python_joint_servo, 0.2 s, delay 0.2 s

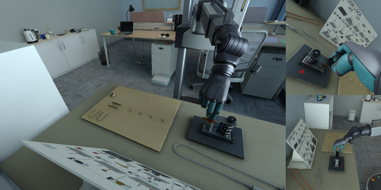R joints -14 84 94 -18 -48 27, 722 135 108, 3 -3 -100, 99 -10 4, 10, tips 3 37 119, 23 64 123, 7 59 121, -8 28 66, -17 30 58. Torso joints 690. Base. Camera 1119 89 443, -70 -40 -59, -46 89 -6
arm.servo_j([-0.243, 1.458, 0.094, -0.317, -0.836, 0.473])
arm.gripper.move(0.010)
arm.move_thumb(0.003, 0.037, 0.119)
arm.move_index(0.023, 0.064, 0.123)
arm.move_middle(0.007, 0.059, 0.121)
arm.move_ring(-0.008, 0.028, 0.066)
arm.move_little(-0.017, 0.030, 0.058)
torso.move(0.690)
base.move(0.000, 0.000, 0.000)

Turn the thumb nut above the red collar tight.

arm.servo_j([-0.370, 1.472, 0.162, -0.686, -1.364, 1.418])
arm.gripper.move(0.000)
arm.move_thumb(0.015, 0.045, 0.118)
arm.move_index(0.023, 0.058, 0.122)
arm.move_middle(0.005, 0.056, 0.121)
arm.move_ring(-0.008, 0.028, 0.063)
arm.move_little(-0.017, 0.031, 0.057)
base.move(0.000, 0.000, 0.001)
